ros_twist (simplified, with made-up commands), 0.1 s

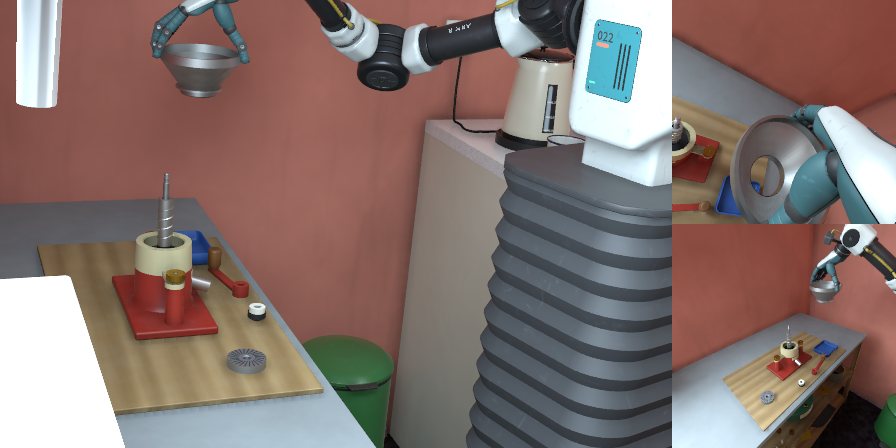R 470 -527 395, 0 0 -100, 89 -46 0, 96, tips 16 -25 117, 22 119 117, 4 119 119, -13 116 117, -28 108 100. Base. Camera 1273 969 714, -56 -76 -33, -82 57 8

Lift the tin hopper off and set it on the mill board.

twist: {linear: {x: 0.020, y: -0.072, z: -0.193}, angular: {x: -0.01, y: 0.00, z: -0.10}}
gripper: {position: 0.096}
thumb: {thumb_x: 0.000, thumb_y: 0.000, thumb_z: 0.000}
index: {index_x: 0.000, index_y: 0.000, index_z: 0.000}
middle: {middle_x: 0.000, middle_y: 0.000, middle_z: 0.000}
ring: {ring_x: 0.000, ring_y: 0.000, ring_z: 0.000}
little: {little_x: 0.000, little_y: 0.000, little_z: 0.000}
cmd_vel: {linear: {x: 0.000, y: 0.000}, angular: {z: 0.00}}
